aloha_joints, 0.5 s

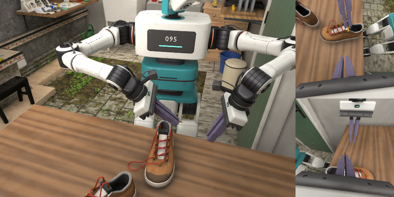R joints 87 30 -85 88 -57 63 -35, 462 42 183, -17 70 -69, 97 0 -24, 4. L joints 102 44 -101 88 -63 81 133, 486 173 149, -12 -31 -94, -99 -1 13, 9. Torso joints 323. Base. Camera 1118 31 695, -83 -11 -54, -14 99 1
[1.774, 0.766, -1.760, 1.527, -1.105, 1.411, 2.317, 0.07, 1.515, 0.527, -1.475, 1.532, -0.996, 1.102, -0.610, 0.03, 0.323, 0.000, 0.000, 0.000]

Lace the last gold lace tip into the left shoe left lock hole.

[1.879, 0.857, -1.814, 1.530, -1.228, 1.485, 2.220, 0.19, 1.676, 0.554, -1.408, 1.516, -0.882, 1.241, -0.530, 0.00, 0.323, 0.000, 0.000, 0.000]
